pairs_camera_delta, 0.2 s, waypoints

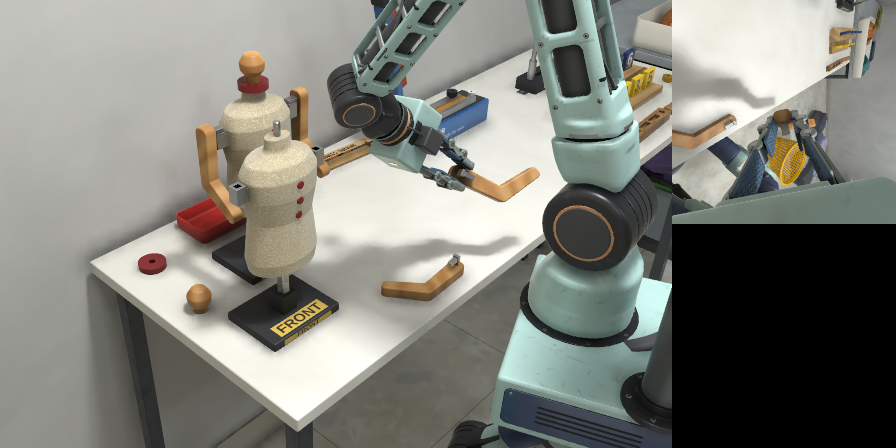R 195 -84 1248, 61 32 73, 40 -92 7, 26. Camera 799, 1 -83 -55

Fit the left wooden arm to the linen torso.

position x=-28 y=-5 z=-27 rotation rx=+8.4 ry=+5.2 rz=+14.2 grip=-26
